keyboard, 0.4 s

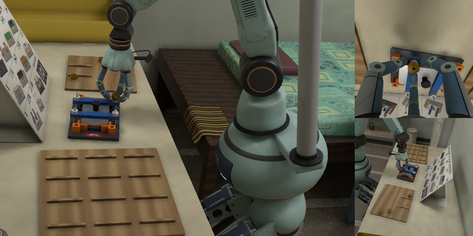R -97 766 1539, 0 100 0, -27 0 -96, 33, tips 0 -25 146, 21 12 146, -21 12 146. Base. Camera 837, 5 47 88, 99 -11 0

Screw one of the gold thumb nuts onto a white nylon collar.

> q51
